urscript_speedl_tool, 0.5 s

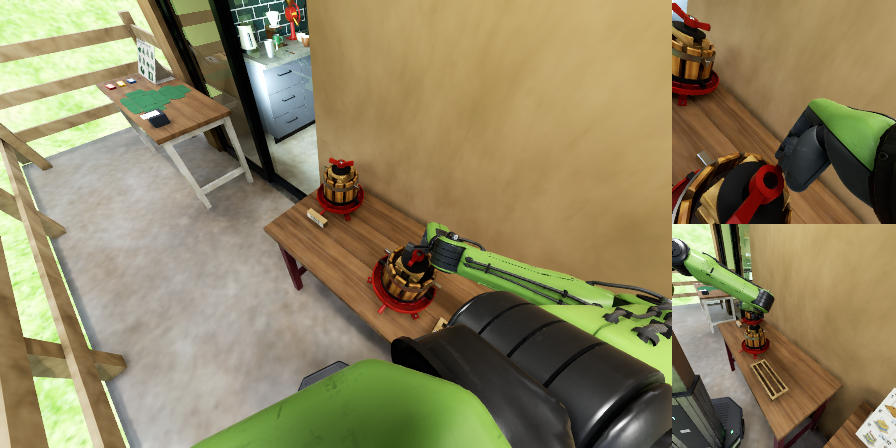R 287 622 393, 2 98 19, 38 -18 91, 0, tips 21 44 80, 18 45 124, 6 44 74, -10 40 66. Base. Head -23 53. Camera 899, 0 80 61, 100 0 0

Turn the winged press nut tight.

speedl(in_tool([-0.064, -0.079, -0.018, 0.05, -0.06, 0.48]), a=5)
rq_move(255)
set_thumb([0.000, 0.000, 0.000])
set_index([0.000, 0.004, 0.003])
set_middle([0.000, 0.000, 0.000])
set_ring([0.000, 0.000, 0.000])
set_base([0.000, 0.000, 0.000])
set_head([0.00, 0.00])
